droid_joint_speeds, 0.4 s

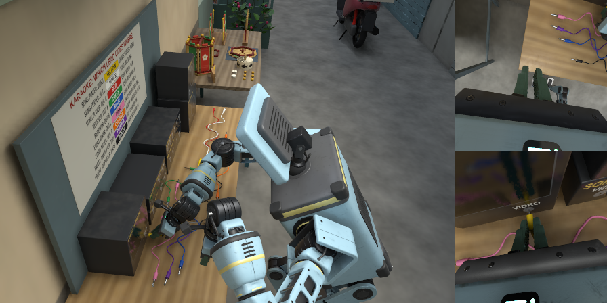R joints 120 0 -99 77 48 -74 86, 644 65 819, 65 1 -76, 1 -100 0, 10. L joints 144 70 -73 124 107 -109 58, 405 326 1058, 23 0 -97, 1 -100 0, 12. Torso joints 320. Base. Camera 312 960 1934, 5 -80 -60, -99 -10 4

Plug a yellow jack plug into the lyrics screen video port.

[-0.01, -0.01, 0.01, -0.06, 0.00, 0.04, -0.04, 1.00, 0.00, 0.00, 0.00, 0.00, 0.00, 0.00, 0.00, 0.90, 0.000, 0.000, 0.000, 0.000]
